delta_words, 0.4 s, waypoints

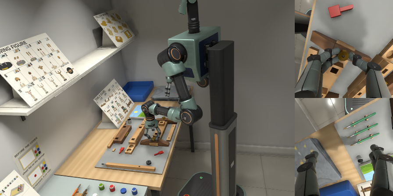R 86 830 1837, 0 100 0, -64 0 -77, 126, tips 0 -75 146, 12 74 147, -12 74 147. L -98 928 1343, 0 100 0, -99 0 -11, 19, tips 0 19 145, 12 -18 146, -12 -17 146. Base. Camera 992, -6 42 90, 99 15 0

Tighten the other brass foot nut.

R right 0 L away 1 cw 35 close 2 B500500500
